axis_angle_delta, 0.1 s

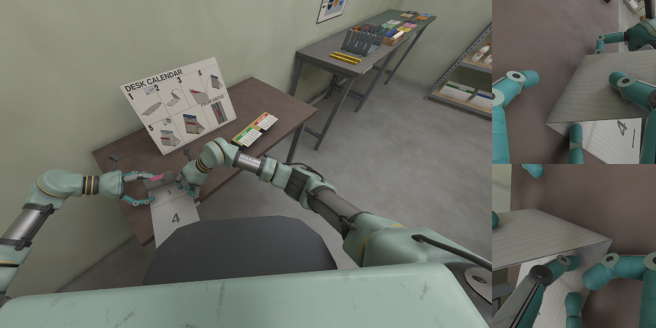R 432 224 12, -8 69 -72, 9 -72 -69, 10, tips 0 0 146, 17 9 108, -16 9 108. L 434 327 42, 31 -76 -57, -3 -61 79, 91, tips 0 54 146, 47 -27 147, -47 -23 146. Base. Camera 96 -4 585, 60 -4 -80, -7 -100 0

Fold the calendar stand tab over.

right position: 0.0 -0.1 -1.2; rotation: -0.96 0.22 -0.15 1.1; gripper: 1.5; thumb: 0.0 0.9 -0.4; index: 0.0 0.0 0.0; middle: 0.0 0.0 0.0
left position: 0.1 0.0 -0.3; rotation: 0.04 0.35 0.93 0.2; gripper: 9.3; thumb: 0.0 0.0 0.0; index: 0.0 0.0 0.0; middle: 0.0 -0.6 0.1
base: 0.0 0.0 0.0
